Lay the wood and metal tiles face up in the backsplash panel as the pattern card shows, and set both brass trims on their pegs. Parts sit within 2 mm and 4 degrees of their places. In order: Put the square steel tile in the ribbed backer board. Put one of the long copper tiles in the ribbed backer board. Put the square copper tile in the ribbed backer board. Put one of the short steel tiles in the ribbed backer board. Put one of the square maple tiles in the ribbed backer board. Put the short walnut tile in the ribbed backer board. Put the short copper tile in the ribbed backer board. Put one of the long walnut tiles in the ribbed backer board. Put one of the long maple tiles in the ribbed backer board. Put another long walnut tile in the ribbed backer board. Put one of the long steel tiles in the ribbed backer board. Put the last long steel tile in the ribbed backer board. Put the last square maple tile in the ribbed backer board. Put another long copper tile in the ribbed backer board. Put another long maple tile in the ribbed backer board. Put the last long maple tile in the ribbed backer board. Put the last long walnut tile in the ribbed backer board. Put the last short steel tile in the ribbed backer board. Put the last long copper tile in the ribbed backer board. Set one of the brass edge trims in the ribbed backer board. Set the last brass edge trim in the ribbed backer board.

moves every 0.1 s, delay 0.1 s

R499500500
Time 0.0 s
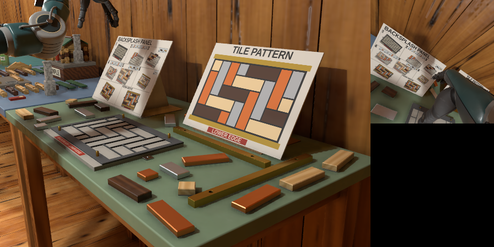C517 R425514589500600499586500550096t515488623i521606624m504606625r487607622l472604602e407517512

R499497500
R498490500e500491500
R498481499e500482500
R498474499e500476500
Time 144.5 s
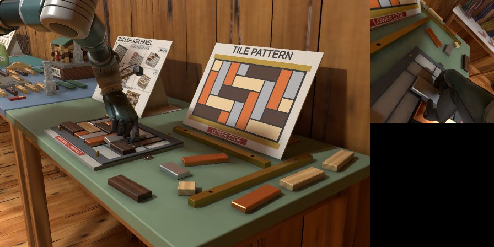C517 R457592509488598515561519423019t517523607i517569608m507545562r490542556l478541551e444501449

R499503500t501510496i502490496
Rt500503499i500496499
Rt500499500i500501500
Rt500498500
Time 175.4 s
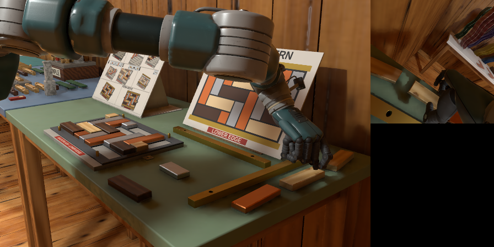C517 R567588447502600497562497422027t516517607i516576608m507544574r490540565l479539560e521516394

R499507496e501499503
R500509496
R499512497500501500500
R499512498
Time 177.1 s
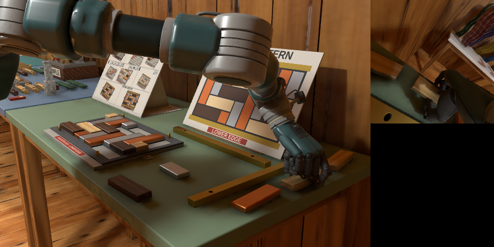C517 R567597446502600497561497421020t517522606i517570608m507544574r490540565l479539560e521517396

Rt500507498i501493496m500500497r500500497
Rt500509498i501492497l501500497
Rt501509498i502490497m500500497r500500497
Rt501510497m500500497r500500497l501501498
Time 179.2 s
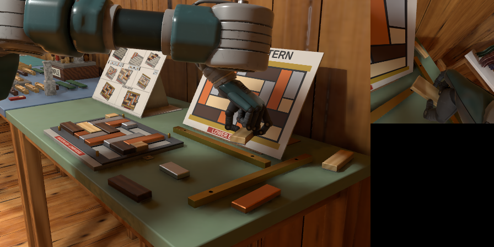C517 R533576472495600501592505462019t517523607i517569608m507545563r490542556l478541551e522514400

R455499533501484503500
R455499534501484503500
R455500534501484503500e499503532
R456500533501484502500
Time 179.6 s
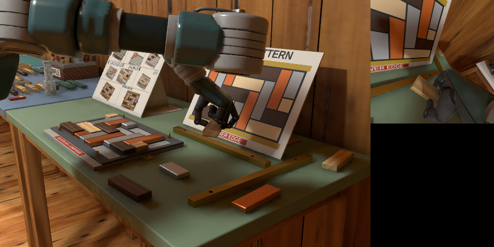C517 R514576485491600501598509484019t517523607i517569608m507545563r490542556l478541551e522516413

R455499533501484502500
R455499533500484503500
R455500534500484503500
R455500534500484503500e489504539
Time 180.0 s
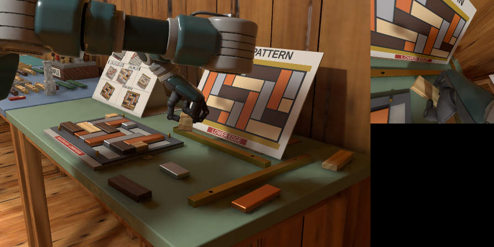C517 R496576499487599498599513506019t517523607i517569608m507545563r490542556l478541551e519519428

R455500533500484503500e487502539
R456499533500484503500e485503538
R455499533500484503500e483502538
R455499534500485502500
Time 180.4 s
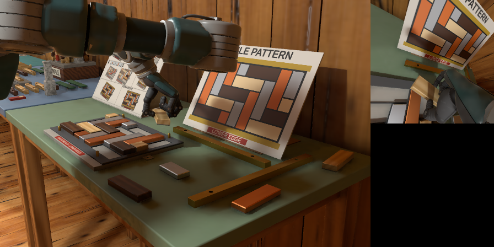C517 R478577512484599494594517528019t517523607i517569608m507545563r490542556l478541551e513520444

R455500534499485502500
R455503533499484502500
R460509530499485502500
R468516524500487502500e481507522
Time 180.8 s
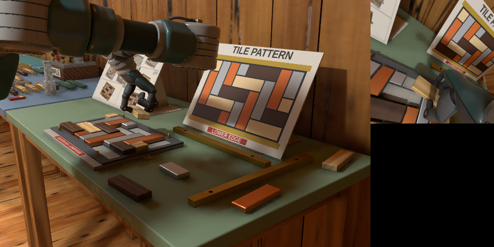C517 R460578526483598489585520548019t517523607i517569608m507545563r490542556l478541551e503522459

R478519516500490502500
R488518508500492501500
R495514503
R498509500501498500500
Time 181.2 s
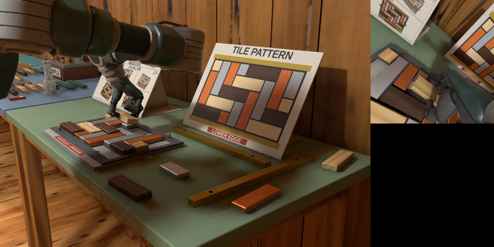C517 R453584531483597486578522558019t517523607i517569608m507545563r490542556l478541551e499524463

hold
hold
R499500500
hold
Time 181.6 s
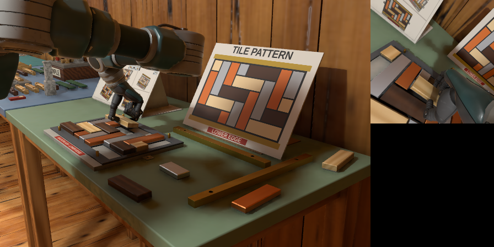C517 R452587531483598486577522560019t517523607i517569608m507545563r490542556l478541551e499525462

hold
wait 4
R499501498499499501500
R500503497498498501500
R500505497
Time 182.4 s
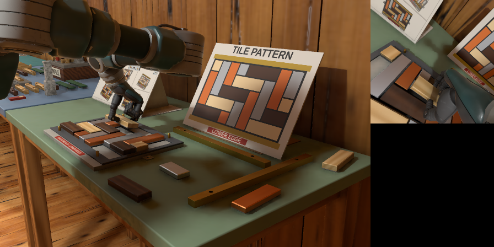C517 R452587531482597485577523560019t517523607i517569608m507545563r490542556l478541551e499526462

R499506498499498500500
R499508499
R499509499t500511496i501490497r500501500
R499508499
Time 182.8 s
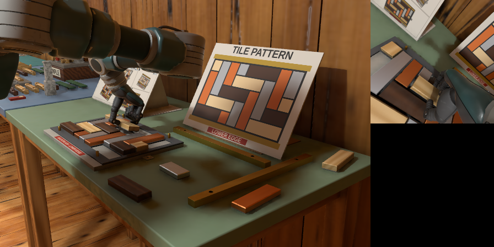C517 R453590531482597484575524561019t517523607i517569608m507545563r490542556l478541551e499527462

R498505500
R498503500
R498502500t500508497i501492497
R499502500t500503499i500497499
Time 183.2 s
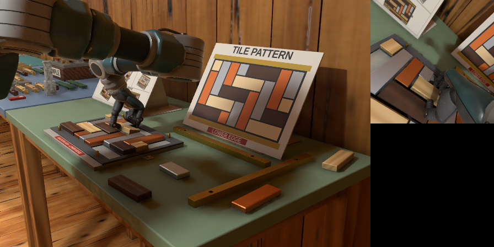C517 R453592531482597484575524562019t517523607i517569608m507545563r490543556l478541551e499528462

Rt500499500i500501500
Rt500498500
Rt500498500i500502500
Rt500497500i500503500
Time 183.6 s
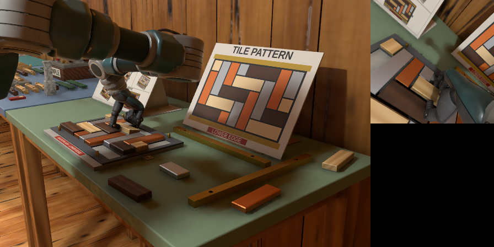C517 R453592531482597484575524562021t516521607i517570608m507545563r490543556l478541551e499528462

Rt498496500i499504500
Rt498496500
Rt499497500
Rt501498500
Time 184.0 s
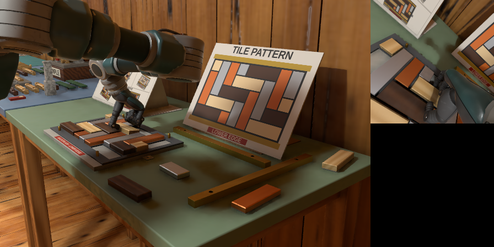C517 R453592531482597484575524561027t515518606i516574608m507545563r490543556l478541551e499528462

hold
hold
R498497499t501498501
R498494499
R499490500t501500500i500501500m500500501r500499501l500500501
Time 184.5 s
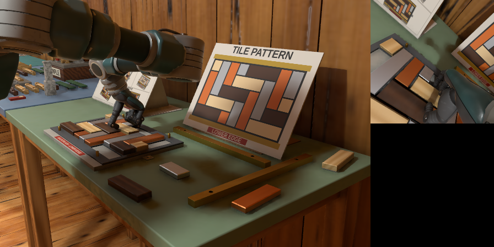C517 R453592530482597483575524561029t516516607i516575608m507545563r490543556l478541551e499528461

R499488500t500503500m500499505r500497503
R499490500t500503499m500498507r500498506l501498505
R498492500i501497499m499499510r500499509l501498508e501493502
R497488501t501507500i501491500
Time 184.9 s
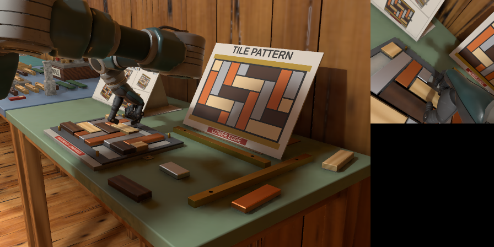C517 R453588531482597484575524561025t516518607i516575608m506543571r490540562l479539556e499526462

R494482504501500498500t501512500i501488500
R485483515505501494500i501488500
R476490526508502491500i501490500
R472500530509502490500t501504500i501495500
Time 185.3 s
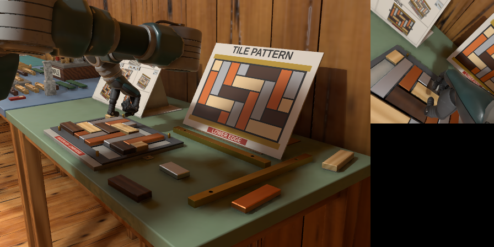C517 R448582536489599490577515562007t517530607i518561608m506543574r490540566l479539560e494523468

R476509526508501490500t500504500i500496500
R484514516506501492500i500499500e477506516
R492514507504501495500t500498498i501495498m500500499r500500499l500500499e486504509
R497510502503501497500t500499500i500499500m500501500r500499500l500499500
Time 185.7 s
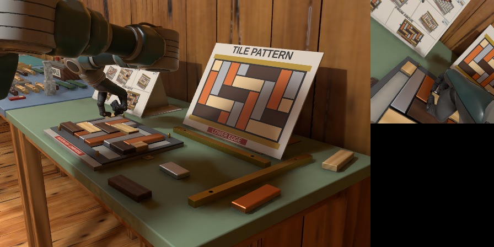C517 R441586544499600498579502561002t517533606i518558608m506543574r490540566l479539560e485525475

R499507500t500501500i500499500
Rt500504499i500497498m500500499r500500499l500500499
Rt500501500i500500499m501500500r500501500l500501500
Rt500501500i500499500
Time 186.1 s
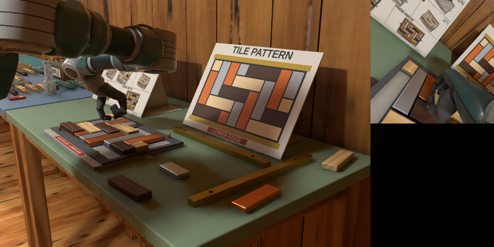C517 R441588545500600500579500561000t518535606i519556607m506543573r490540566l478539559e484526475

Rt500504499i500497499m500500499r500500499l501500499
Rt500501500i500500501m499500501r500499500l501500500
R498502500t500501501i500502501
R499505500t500500501r500500501l500500501
R499506500
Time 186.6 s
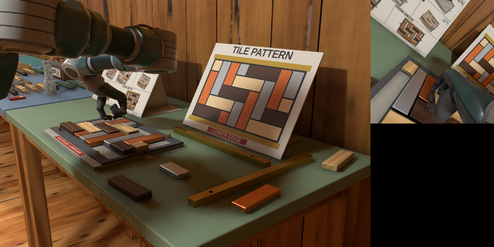C517 R441589545500600500579500561000t518536606i519556608m506543574r490540566l479539559e484526475

R499506499
R498504499
R498503499
R499501500
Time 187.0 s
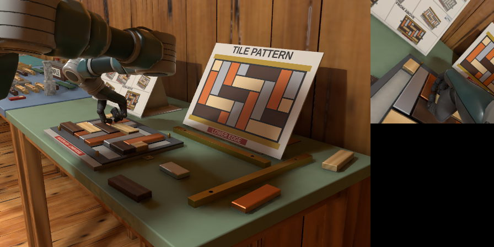C517 R441591545500600500579500561000t518537606i519557608m506543575r490540566l479539560e484528475

hold
R500501499
R500500497
R501500496i499501500
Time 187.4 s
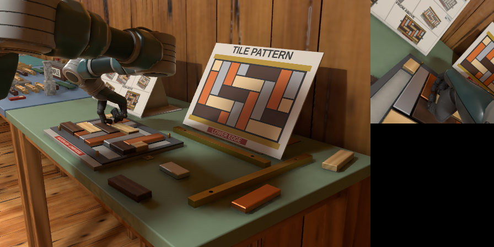C517 R441591544500600500579500561000t518537606i519557608m506543575r490540566l479539560e484528475

R502500496
R502500496
R501500497
hold
